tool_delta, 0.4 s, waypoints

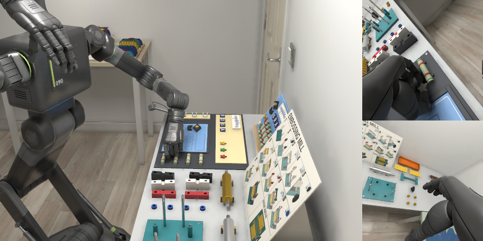R -294 269 866, -1 100 0, 89 1 -45, 96, tips 15 -12 123, 21 106 124, 4 106 125, -13 107 122, -28 104 102. L -62 822 1367, 0 100 0, 18 0 98, 10, tips 17 -29 106, 17 -64 108, 6 -44 64, -10 -42 58, -21 -41 52. Base. Camera 818, -1 44 90, 100 2 0

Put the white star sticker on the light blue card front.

R500500500500500500500 L499500496500500500490t501489495i502511495m500499499r499499499l500499499 B500500500
